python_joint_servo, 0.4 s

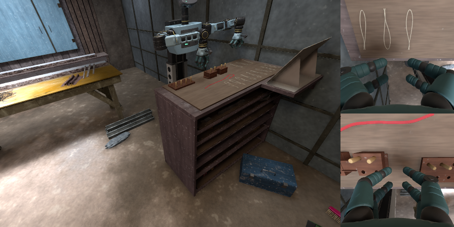R joints 93 43 -87 114 -86 93 -20, 418 -124 1001, 1 1 -100, 1 -100 -1, 22, tips 19 -19 131, 19 19 132, -19 19 131, -19 -18 131. L joints 86 93 -73 129 -82 99 -54, 344 358 1024, 0 0 -100, 0 -100 0, 34, tips 19 25 109, 19 -25 110, -19 -25 110, -19 25 110. Torso joints 696. Base. Camera 1301 -957 1403, -71 41 -57, 55 83 -8
right.servo_j([1.631, 0.757, -1.518, 1.992, -1.497, 1.630, -0.343])
right.gripper.move(0.022)
right.move_thumb(0.019, -0.019, 0.131)
right.move_index(0.019, 0.019, 0.132)
right.move_middle(-0.019, 0.019, 0.131)
right.move_ring(-0.019, -0.018, 0.131)
left.servo_j([1.497, 1.627, -1.280, 2.246, -1.431, 1.734, -0.938])
left.gripper.move(0.034)
left.move_thumb(0.019, 0.025, 0.109)
left.move_index(0.019, -0.025, 0.110)
left.move_middle(-0.019, -0.025, 0.110)
left.move_ring(-0.019, 0.025, 0.110)
torso.move(0.696)
base.move(0.000, 0.000, 0.000)

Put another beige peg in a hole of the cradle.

right.servo_j([1.579, 1.121, -1.541, 2.141, -1.548, 1.600, -0.561])
right.move_thumb(0.019, -0.018, 0.131)
right.move_ring(-0.019, -0.019, 0.131)
left.servo_j([1.492, 1.628, -1.285, 2.246, -1.438, 1.727, -0.940])
left.move_thumb(0.019, 0.025, 0.110)
torso.move(0.698)
